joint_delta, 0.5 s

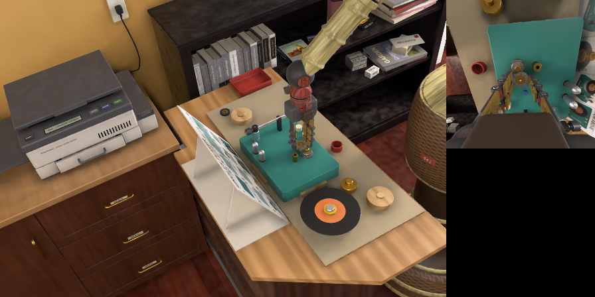R joints 26 19 31 90 0 40 -106, 550 -253 100, 0 0 -100, 98 -18 1, 38. Torso joints 269. Camera 1277 581 1207, -33 -63 -71, -81 57 -13

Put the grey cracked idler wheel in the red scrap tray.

R518476477498500549514491
